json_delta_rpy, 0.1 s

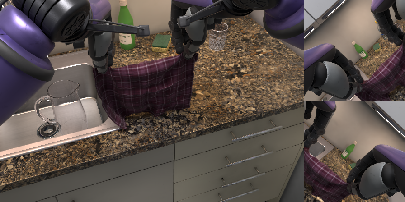R 779 -19 266, 22 1 -97, 96 15 22, 0, tips 26 72 218, 40 95 218, 11 92 219, -18 75 98, -39 73 89. L 777 209 269, 24 -1 -97, -95 18 -24, 0, tips 26 -69 218, 42 -90 219, 11 -90 219, -18 -75 98, -39 -73 89. Camera 113 202 713, 73 -13 -67, -21 -98 -4

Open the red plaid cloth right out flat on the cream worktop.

{"right": {"position": {"x": -3.1, "y": -7.9, "z": 8.5}, "rotation": {"roll": -0.1, "pitch": -0.5, "yaw": 0.8}}, "left": {"position": {"x": -6.6, "y": -7.1, "z": 7.6}, "rotation": {"roll": -0.1, "pitch": -0.4, "yaw": 1.7}}}
